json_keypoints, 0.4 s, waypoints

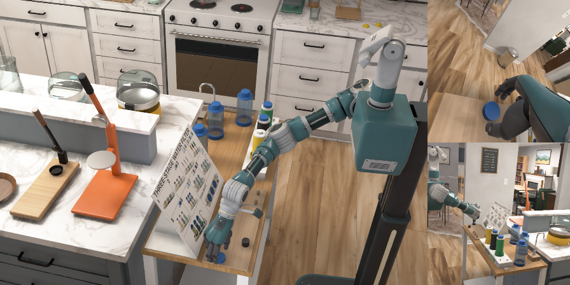R 522 303 901, 0 1 -100, 45 89 1, 55, tips 15 12 125, 23 81 125, 6 81 125, -10 41 66, -22 39 59. Base. Camera 415 1377 2185, 10 -79 -60, -99 -14 2
{"arm": {"points": [521.9, 301.6, 1021.1, 505.2, 269.4, 900.8, 538.9, 335.9, 901.4], "thumb": [15.0, 11.9, 124.7], "index": [23.4, 81.5, 125.5], "middle": [5.9, 81.4, 125.4], "ring": [-10.3, 40.5, 65.7], "little": [-21.7, 39.4, 59.3]}, "base": [0.0, 0.0, 0.000]}

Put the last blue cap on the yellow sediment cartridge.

{"arm": {"points": [522.7, 301.8, 1004.9, 509.6, 276.6, 884.7, 536.0, 328.8, 885.1], "thumb": [15.0, 20.1, 124.7], "index": [23.4, 72.7, 125.5], "middle": [5.9, 72.6, 125.5], "ring": [-10.3, 40.6, 65.1], "little": [-21.3, 39.4, 58.7]}}
